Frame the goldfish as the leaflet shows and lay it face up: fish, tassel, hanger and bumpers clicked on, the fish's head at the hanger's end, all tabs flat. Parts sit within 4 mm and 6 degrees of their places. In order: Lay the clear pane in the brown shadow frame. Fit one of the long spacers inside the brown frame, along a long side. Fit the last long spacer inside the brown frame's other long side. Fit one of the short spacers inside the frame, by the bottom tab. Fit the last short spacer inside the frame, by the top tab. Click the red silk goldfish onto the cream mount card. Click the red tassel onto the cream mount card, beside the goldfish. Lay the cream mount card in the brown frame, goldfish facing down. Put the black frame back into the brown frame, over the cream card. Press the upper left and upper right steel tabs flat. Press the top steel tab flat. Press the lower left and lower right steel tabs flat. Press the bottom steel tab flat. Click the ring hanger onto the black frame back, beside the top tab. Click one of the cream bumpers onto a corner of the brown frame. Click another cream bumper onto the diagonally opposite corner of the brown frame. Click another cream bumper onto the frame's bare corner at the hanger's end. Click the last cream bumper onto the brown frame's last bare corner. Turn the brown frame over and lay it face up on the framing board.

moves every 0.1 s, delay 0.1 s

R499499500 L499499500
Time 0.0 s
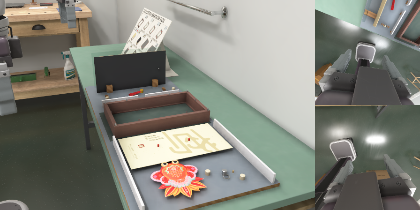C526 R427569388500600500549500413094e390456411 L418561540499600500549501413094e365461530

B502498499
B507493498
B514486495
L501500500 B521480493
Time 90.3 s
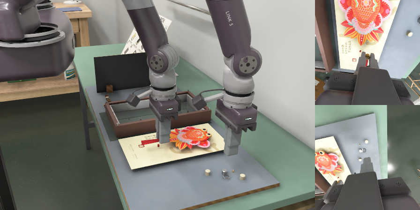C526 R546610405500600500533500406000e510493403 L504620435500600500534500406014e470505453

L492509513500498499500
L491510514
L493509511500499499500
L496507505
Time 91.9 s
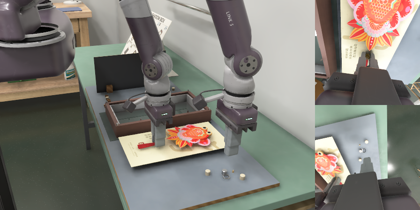C526 R546610405500600500533500406000e510493403 L502625441501600500536500407014e470508455

hold
hold
hold
hold
R486491510507500503540e499501500 L499490501499500499500e496494504
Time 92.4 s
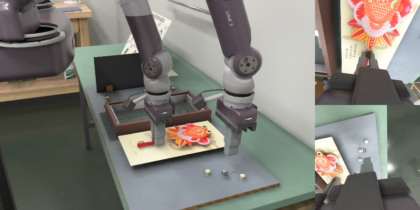C526 R546610405500600500533500406000e510493403 L501625441501600500536500407014e470507455

R473483519514500506540 L498483501496500499500
R467478522518500506537 L498484501491500497500
R467478523518500506500 L498490501487500496500
R468479523518500507500 L499491501486500495500
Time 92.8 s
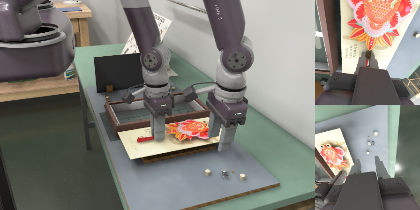C526 R537605411494598516532517407044e507487400 L501620441503600494535493407014e468503458

R468480523519500507500 L500490502485500494500
R468479523519500507500 L499490502485500494500
R468478523519500507500 L498490502484500495500
R467477523519500507500 L498489501484500495500e481507522
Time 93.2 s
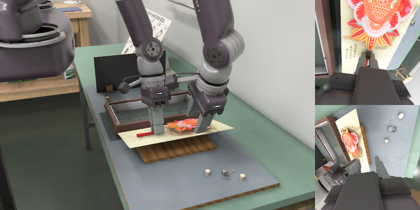C526 R523595422484588544529547417044e501482396 L501616441512595470534468412014e457504471

R470479521517500506500 L498489501484500494500e490503518
R481486513511500504500 L498490502485500494500
R492494505 L499489503485500494500
Re500501499 L499489502485500494500e505500514
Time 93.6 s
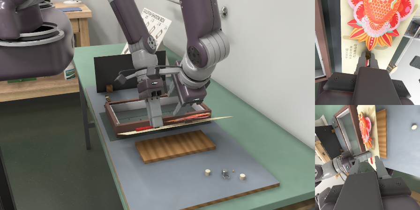C526 R513588429479577560526564427044e499480395 L500612441519584449531446422014e454504478

L498489502485500494500e506503514
L498489503484501494500e503506515
R498501502 L498489503485501495500e503508514
R496506506 L498493502491500497500e503505508
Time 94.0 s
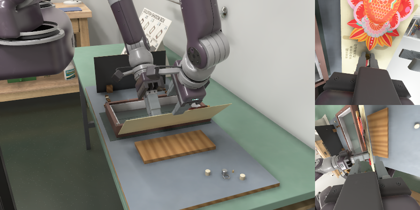C526 R513588429479577561525564428044e499480395 L500608442525571434526429434014e456505483

R494513511 Le503501503
R494516513 L499499500
R495515512
R496508507
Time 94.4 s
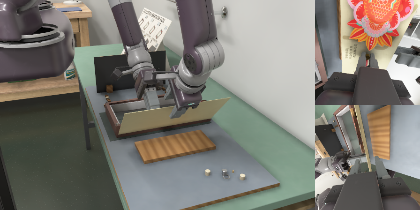C526 R512593433478577561525564428044e499485398 L500606443526564428524423440014e457506485

hold
R499499500
hold
L499499500
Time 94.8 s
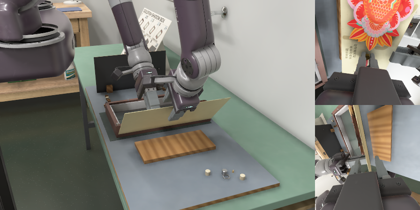C526 R511596435479577561525564428044e500486399 L500606443526564428524424440014e457506485

hold
R500499501500500500482
R501498502
R501497502501500500468
hold
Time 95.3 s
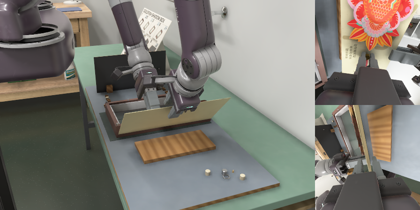C526 R512595435479576561525565428013e500486399 L500606442526565428524424440014e457506485

hold
hold
R498500500500500500495
hold
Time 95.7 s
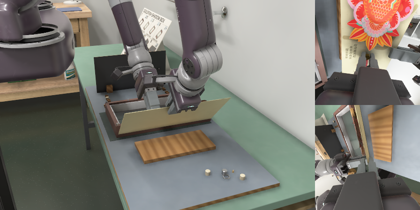C526 R512595435479576561525565428012e500487399 L500606442526565428524424440014e457506485

hold
hold
R499499500500500500495
hold
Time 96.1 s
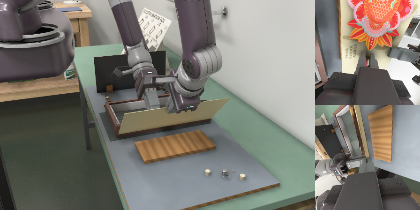C526 R511595435478576561525565428003e500487399 L500606442526565428524424440014e457506485

L499499500500500499515
L499499500500500499512
hold
R499499501
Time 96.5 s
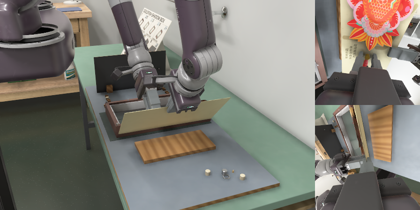C526 R512595435478576561525565428000e500487399 L500606442526564428524424440026e456506485

L499499501
hold
L495491510
L490479524
L489477525
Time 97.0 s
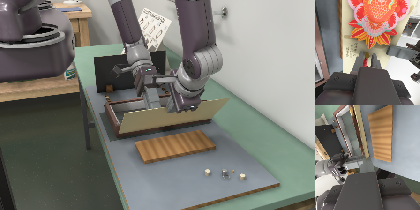C526 R512596435478576562525565429000e500487399 L498602447527565428524424440026e455502488

L493487513
hold
hold
Le520494503
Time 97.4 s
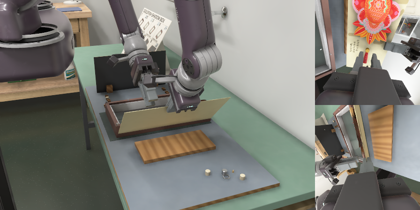C526 R511595435478576561525565428000e500487399 L497599451527564428523423440026e453499490

Le519494503
hold
Le515496502
L499499501
L501495512504500501500
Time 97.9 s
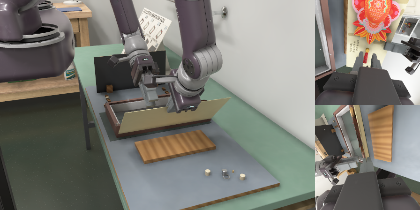C526 R512595435478576561525565428000e500487399 L497599450527564428523423440026e455498490

L503487532510500504500
R499491500 L505481546515500506500
R499478500 L505479550517501506500
R499472500 L505479551517501506500
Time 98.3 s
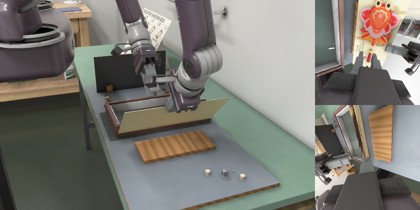C526 R512594435478576561525565428000e500486399 L498595462523574437527433431026e454490494

R498475501 L505479552518501506500
R499483501 L506478552518501506500
L506478552518500507500
L506478552518500507500
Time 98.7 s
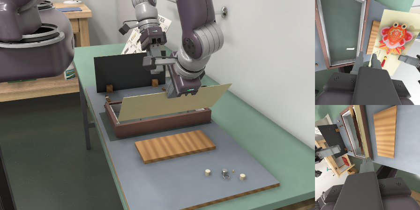C526 R511584435479576561525565428000e496477399 L501584487515590460531457415026e455474500

L505478552518501506500
L505478552518501507500
L504477552518500507500
L504479548516500506500
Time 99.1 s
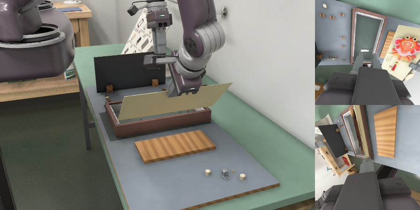C526 R512584435478576561525565428000e496477399 L503576506507598480533479408026e456468502

L503483538513501505500
L502488525510501503500
L501494512
L499498503
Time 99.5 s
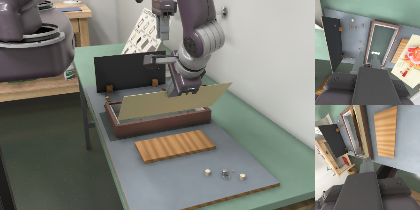C526 R512584435478576561525565428000e496477399 L505569522501600498533498405026e457466504

hold
hold
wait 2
L499499499
Le512490503
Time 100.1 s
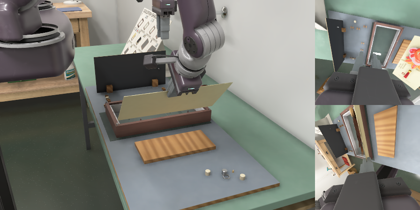C526 R512584435478576561525565428000e496477399 L505569523500600500533500405026e457466504

hold
hold
B500503499
B502514499
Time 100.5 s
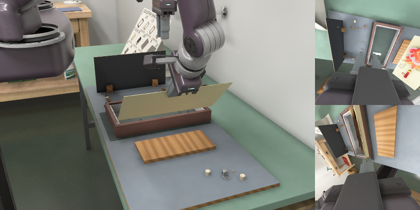C526 R512584435478576561525565428000e496477399 L505569523500600500533500405026e457466504

B504530500
B505544500
B506552500
B506556500
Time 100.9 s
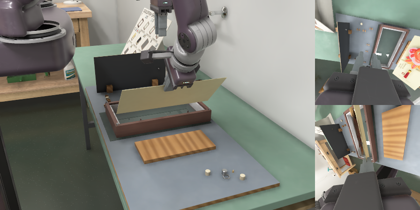C526 R508584452478576561525565428000e492477416 L501569540500600500533500405026e453466522

B506555500
B505548500
R500499496 B504536500
B503521500
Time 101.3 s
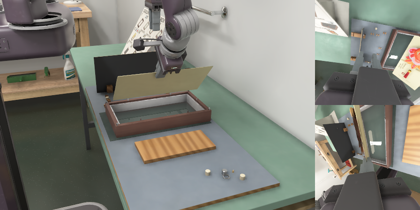C526 R503584473479576561525565428000e488477435 L497569560501600500532499405026e448466541

hold
hold
hold
hold
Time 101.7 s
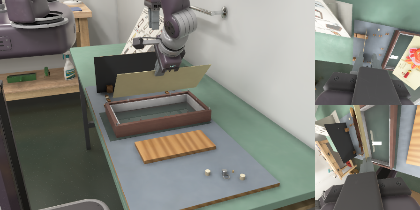C526 R503584473478576562525565428000e487477437 L497569560500600500532500405026e448466543

hold
hold
hold
hold
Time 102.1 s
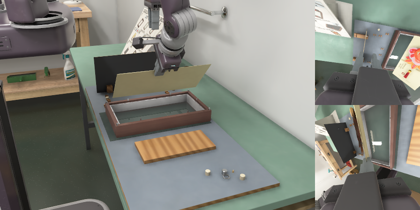C526 R503584474478576561525565428000e487477437 L497569562500600500532500405026e448466543

hold
hold
R496493505495499497500 L494499515
R494487509489498493500 L489499529500499500500
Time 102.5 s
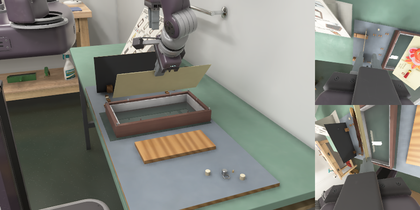C526 R503583474479578559526563427000e486475439 L496569563500600500532500405026e448466544

R492489511486498491500 L488500530
R492495510484498491500 L490500523500499500500
R494498509484497491500 L495499512
R495499508484497491500
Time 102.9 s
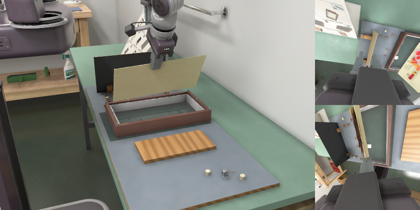C526 R500581479489591539536540416000e477466448 L492569573500600499534499406026e446466549

R495499507483497492500 L500499500
R494499507483497492500
R494499508485497492500
R495499508486497493500
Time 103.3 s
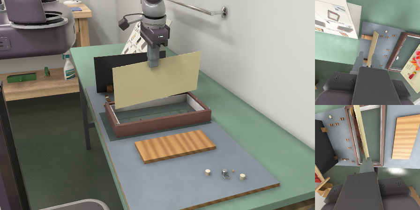C526 R498581483500599515543513411000e474460461 L493569573500600500534500406026e447466549

R495500508487497494500
R495501508488498495500
R495500507489498494500
R495500505487497493500
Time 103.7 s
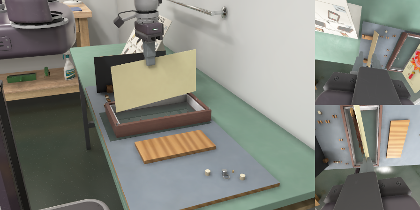C526 R496581486506600498546495411000e474458470 L493569573500600500534500406026e446466549

R495500505484497493500
R496501507483498493500
R496503507483498493500
R496506506486498494500
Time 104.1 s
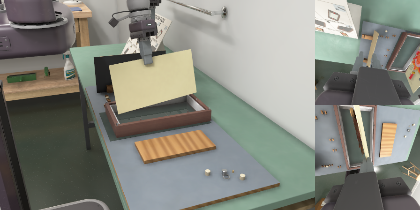C526 R494582489518594472548467419000e466465482 L492569573500600500534500406026e447466549

R495509505491498496500
R496508503496499498500
hold
hold
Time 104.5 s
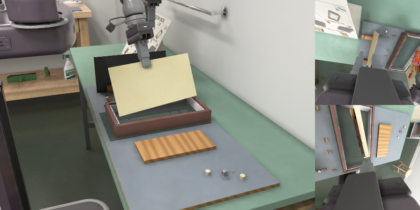C526 R493585491522591464548458423000e464469488 L492569574500600500534500406026e446466549

R499499498500500500500
hold
hold
R500499499
hold
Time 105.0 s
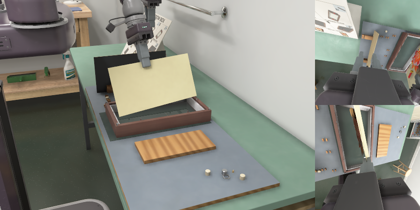C526 R493585491522591464548458423000e464470488 L492569573500600500534500406026e447466549

hold
R500500498
hold
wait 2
R500508497
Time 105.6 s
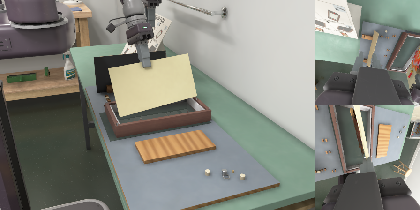C526 R493585491522591464548458423000e464470488 L492569573500600500534500406026e446466549

R500516496
R500515497501500501500
R501510498
R504505494500505500500
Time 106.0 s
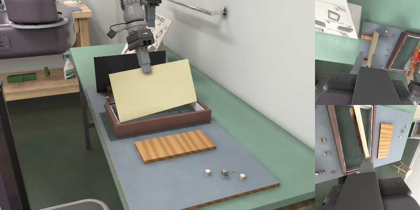C526 R494590490522591464548458423000e466474489 L492569573500600500534500406026e446466549

R508501490500511499500
R510499488500514500500
R510499488500513500500
R507500490500508500500
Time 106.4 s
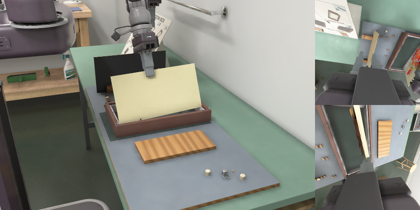C526 R497592487517591462537458417000e470475488 L492569573500600500534500406026e446466549

R503500493500503500526
hold
hold
R499500499
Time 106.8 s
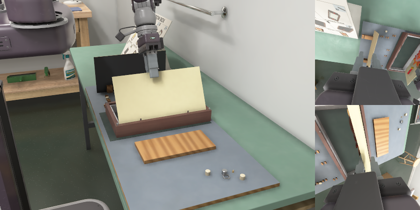C526 R499592484514591461531458415026e473476486 L492569573500600500534500406026e446466549

R499501500
R497504506
R494508514
R492513519
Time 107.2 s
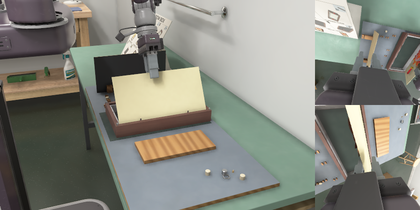C526 R498593485514591461531458415026e473477487 L492569573500600500534500406026e446466549

R491516521
R491520521
R491523521
R492525518
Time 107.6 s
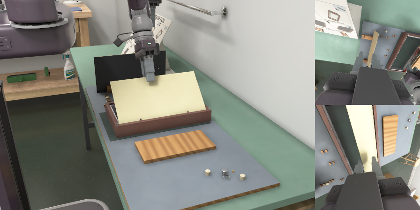C526 R495601496514591460531458415026e470488496 L492569573500600500534500406026e446466549

R493526515
R495525511
R496524508
R497520505
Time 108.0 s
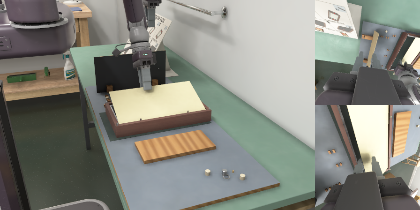C526 R492613502514591460531458415026e469499500 L492569573500600500534500406026e446466549

R498515503
R498508503
R498502503
R498500504
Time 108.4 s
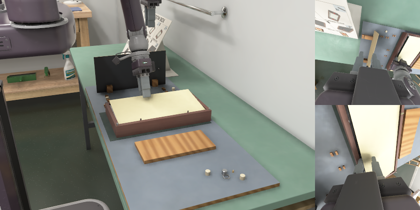C526 R491618504514591460531458415026e468503502 L492569573500600500534500406026e446466549

R498498504
R498493504
R498489505
R498492502
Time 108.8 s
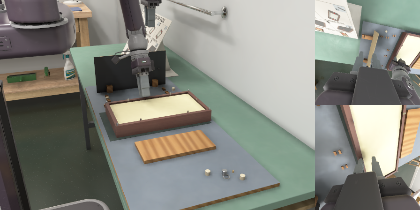C526 R491617506514591461531458415026e467503502 L492569573500600500534500406026e446466549

R499496500
hold
hold
R503497500507500502500 L486504485
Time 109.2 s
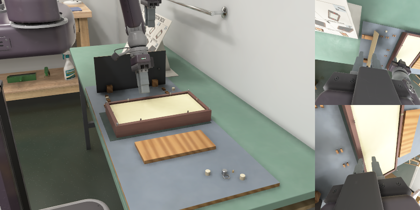C526 R490615507514591461531458415026e467501502 L492569573500600500534500406026e446466549

R506494501513500504500 L472510470
R506493500515500505500 L466512464
R506493500515501506500 L466512464
R507493501515501506500 L466513465
